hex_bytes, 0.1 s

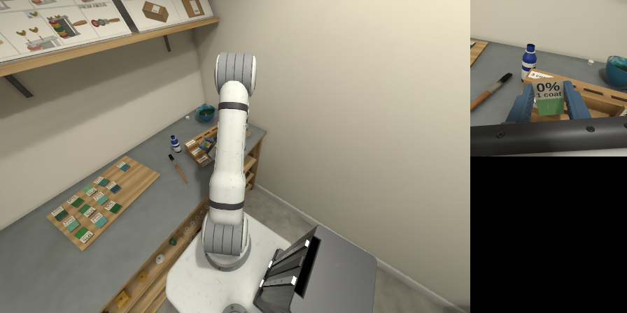R -166 586 589, -78 23 58, 53 -26 81, 39. Base. Camera 1574, 0 76 65, 100 0 0

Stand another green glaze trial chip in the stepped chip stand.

7718557FC77D7DF908BB0800800800
